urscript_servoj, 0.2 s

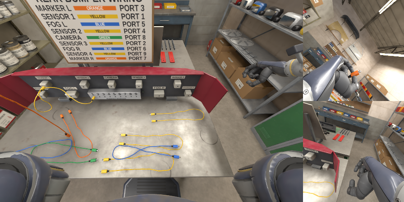R joints 76 71 -46 84 79 -90 13, 487 -437 1100, 6 37 -93, 99 -16 0, 14, tips 17 26 106, 17 68 107, 6 43 74, -10 41 65, -21 40 59. L joints 79 94 1 68 -71 73 -115, 325 462 1596, 46 -85 25, -79 -52 -32, 3, tips 19 -34 106, 19 -57 108, 6 -45 62, -10 -43 55, -22 -42 50. Torso joints 581. Base. Head 0 52. Camera 108 0 1435, 61 0 -79, 0 -100 0
servoj([1.3344, 1.2410, -0.7959, 1.4712, 1.3726, -1.5701, 0.2186]) # right
rq_move(217) # right
set_thumb([0.017, 0.026, 0.106]) # right
set_index([0.017, 0.068, 0.107]) # right
set_middle([0.006, 0.043, 0.074]) # right
set_ring([-0.010, 0.041, 0.065]) # right
set_little([-0.021, 0.040, 0.059]) # right
servoj([1.3855, 1.6486, 0.0188, 1.1794, -1.2363, 1.2744, -2.0054]) # left
rq_move(248) # left
set_thumb([0.019, -0.034, 0.106]) # left
set_index([0.019, -0.057, 0.108]) # left
set_middle([0.006, -0.045, 0.062]) # left
set_ring([-0.010, -0.043, 0.055]) # left
set_little([-0.022, -0.042, 0.050]) # left
set_torso([0.581])
set_base([0.000, 0.000, 0.0000])
set_head([-0.0018, 0.9081])

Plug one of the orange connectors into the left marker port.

rq_move(215) # right
set_middle([0.006, 0.044, 0.073]) # right
set_little([-0.021, 0.040, 0.058]) # right
servoj([1.3889, 1.7207, 0.0159, 1.1073, -1.2362, 1.2688, -2.0046]) # left
rq_move(255) # left
set_thumb([0.019, -0.041, 0.103]) # left
set_index([0.020, -0.048, 0.103]) # left
set_little([-0.022, -0.042, 0.051]) # left
set_head([-0.0047, 0.9073])
